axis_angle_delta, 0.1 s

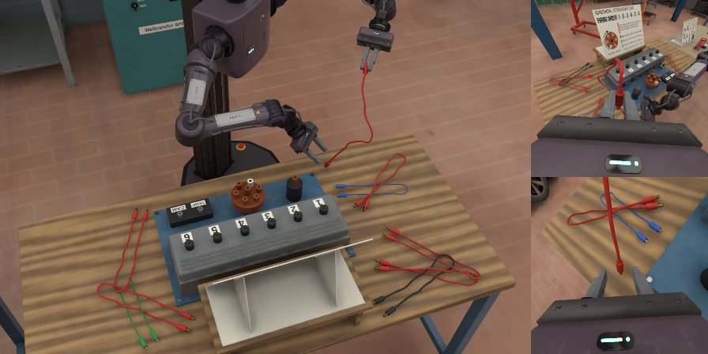R 519 -176 65, 65 20 -74, 5 -98 -22, 46. L 597 -68 425, 14 -85 -51, -99 -16 -1, 14. Base. Camera 1078 -1504 1590, -33 56 -76, 85 52 1

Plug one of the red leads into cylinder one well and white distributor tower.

right position: 1.4 0.5 -1.5; rotation: 0.02 0.19 0.98 0.5
left position: 0.1 0.0 0.0; rotation: -0.99 0.08 -0.06 0.1; gripper: 0.0
base: 0.0 0.0 0.0
